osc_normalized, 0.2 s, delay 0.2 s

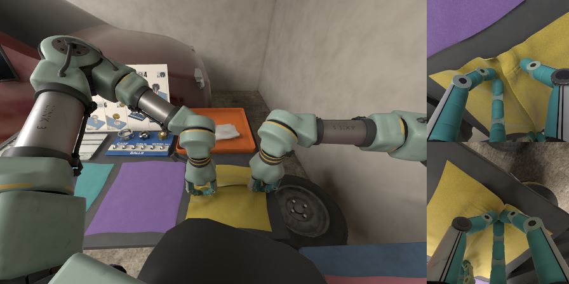R 417 -27 35, 4 1 -100, -94 -34 -4, 4, tips 0 -9 147, 8 6 147, -8 6 147. L 358 146 20, 0 0 -100, 94 34 0, 29, tips 0 45 147, 10 -6 147, -10 -6 146. Base. Head 18 42. Camera 106 26 483, 70 23 -67, 31 -95 0

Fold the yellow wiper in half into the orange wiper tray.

[0.000, 0.000, 0.000, 0.000, 0.000, 0.000, 1.00, 0.000, 0.000, 0.000, 0.000, 0.000, 0.000, 0.000, 0.000, 0.000, -0.002, 0.001, -0.001, 0.000, 0.000, 0.000, 0.59, 0.000, 0.000, 0.000, 0.000, 0.000, 0.000, 0.000, 0.000, 0.000, 0.000, 0.000, 0.000, 0.000, 0.000]
